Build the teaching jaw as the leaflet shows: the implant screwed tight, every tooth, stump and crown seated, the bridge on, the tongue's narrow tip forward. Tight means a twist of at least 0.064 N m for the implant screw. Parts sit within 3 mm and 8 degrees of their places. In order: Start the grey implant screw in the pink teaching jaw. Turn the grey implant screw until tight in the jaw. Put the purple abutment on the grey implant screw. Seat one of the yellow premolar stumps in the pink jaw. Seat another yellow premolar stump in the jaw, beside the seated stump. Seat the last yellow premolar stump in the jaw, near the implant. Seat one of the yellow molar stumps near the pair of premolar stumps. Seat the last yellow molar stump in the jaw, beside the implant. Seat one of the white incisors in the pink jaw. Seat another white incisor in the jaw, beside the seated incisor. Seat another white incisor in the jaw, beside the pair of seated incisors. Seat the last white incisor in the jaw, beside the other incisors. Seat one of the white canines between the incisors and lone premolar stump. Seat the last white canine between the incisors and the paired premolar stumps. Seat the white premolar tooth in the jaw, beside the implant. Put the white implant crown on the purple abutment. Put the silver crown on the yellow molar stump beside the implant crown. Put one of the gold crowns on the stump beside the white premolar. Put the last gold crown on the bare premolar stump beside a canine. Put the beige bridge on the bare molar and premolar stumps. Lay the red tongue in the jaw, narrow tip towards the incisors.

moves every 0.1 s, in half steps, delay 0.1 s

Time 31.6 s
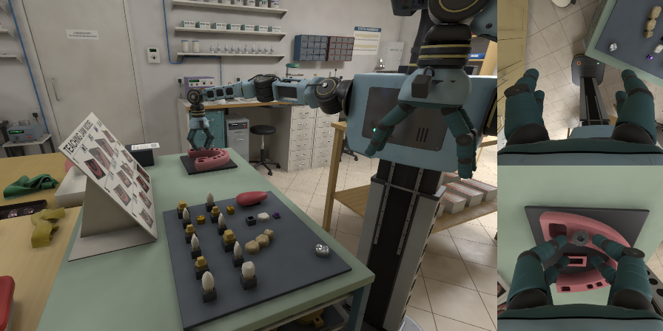C521 R448582530504600495580500560034t518475631i519525631m481525631r481475631e520516515 L570529349500600500431500572112t519566631i519434631m481434631r481566631e632507318

R516498516500362500500
R513500518500362500500
R509498521498364499500
R504498521501364498500
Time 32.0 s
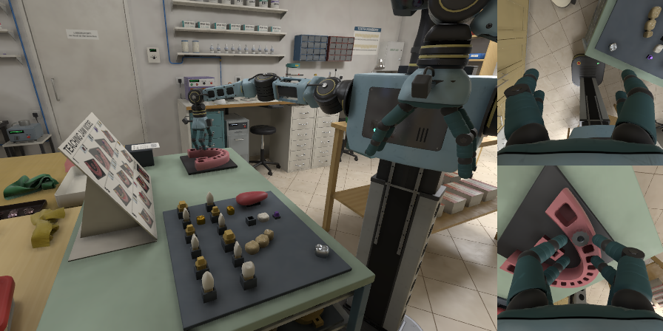C521 R450582533506600499512500599034t518475631i519525631m481525631r481475631e520516515 L570529349500600500431500572112t519566631i519434631m481434631r481566631e632507318

R501498519501370498500
R498498515500386500500
R498498512500410500500
R501498507500444500500
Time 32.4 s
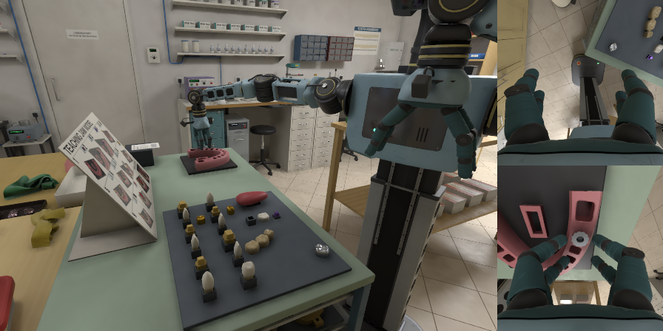C521 R449582536506600504446500584034t518475631i519525631m481525631r481475631e520517515 L570529349500600500431500572112t519566631i519434631m481434631r481566631e632507318

R501498503500472500500
hold
hold
hold
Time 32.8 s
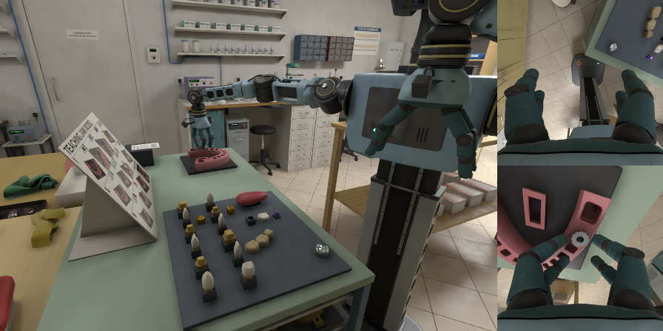C521 R449582536506600504436500577034t518475631i519525631m481525631r481475631e520517514 L570529349500600500431500572112t519566631i519434631m481434631r481566631e632507318

hold
Rt500513500i500488500m500488500r500512500
hold
R504496500t500511500i500489500m500488500r500511500
Rt500502498i500496498m500497498r500502498
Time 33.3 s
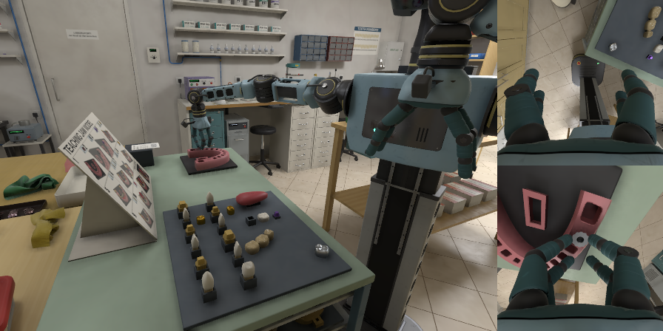C521 R449582536506600504436500577020t518483633i519519632m481514631r481486631e520517514 L570529349500600500431500572112t519566631i519434631m481434631r481566631e632507318

R504498500t500505496i500491495m500495496r500504497
Ri500490495r500504497
Rt500509497i500488496m500494498r500506498
hold
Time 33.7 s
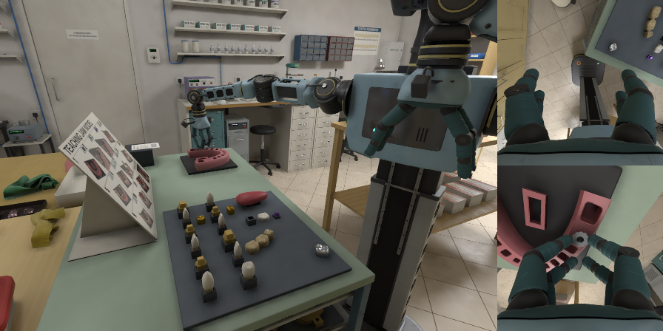C521 R449582536506600504436500577019t518482631i519518631m481509628r481490628e520517514 L570529349500600500431500572112t519566631i519434631m481434631r481566631e632507318

hold
Rt500508498
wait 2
R506498497500524500500
R508498493500550500500
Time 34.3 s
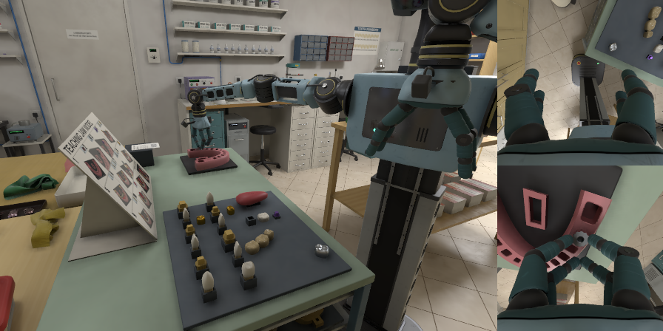C521 R449582536506600504437500577019t518483631i519518631m481507628r481492628e520517514 L570529349500600500431500572112t519566631i519434631m481434631r481566631e632507318

R510498490500586500500
R509498484500610500500
R508498482502628501500
R504500480502634501500
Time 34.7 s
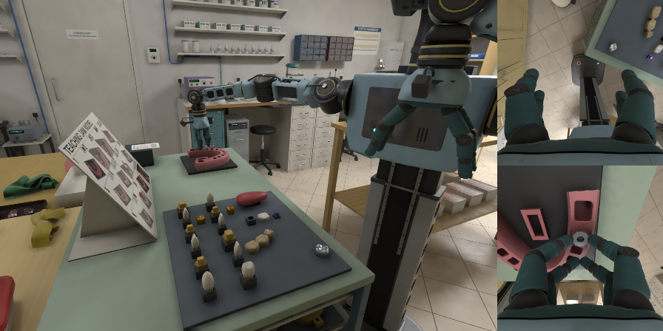C521 R450582535507600502472500596019t518483631i519518631m481507628r481492628e520517515 L570529349500600500431500572112t519566631i519434631m481434631r481566631e632507318

R500500479502636501500
R497500480500638500500
R492500482500638500500
R490500485500638500500
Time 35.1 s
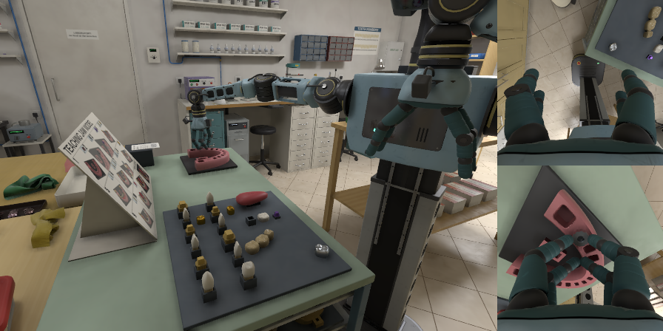C521 R449582531506600497548499588019t518483631i519518631m481507628r481492628e520516515 L570529349500600500431500572112t519566631i519434631m481434631r481566631e632507318

R486498488500638500500
R486498492499638502500
R484500496499638502500
R484500500500638500500
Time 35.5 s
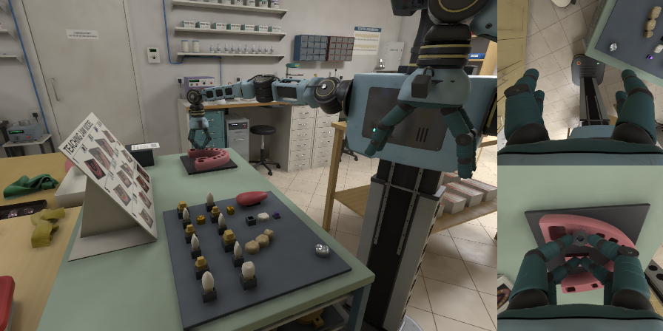C521 R447582529502600494597499525019t518483631i519518631m481507628r481492628e519517514 L570529349500600500431500572112t519566631i519434631m481434631r481566631e632507318

R485500503500638500500
R484500507500638500500
R487500511502638501500
R490500513502638501500
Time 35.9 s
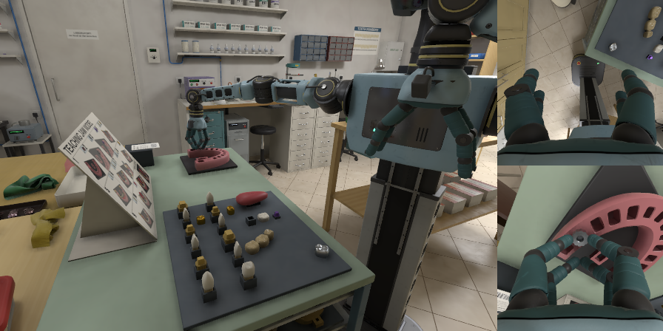C521 R443582530497600494585500448019t518483631i519518631m481507628r481492628e519518513 L570529349500600500431500572112t519566631i519434631m481434631r481566631e632507318

R493500517500638500500
R496500519500638500500
R501500519499638502500
R505500519502638501500
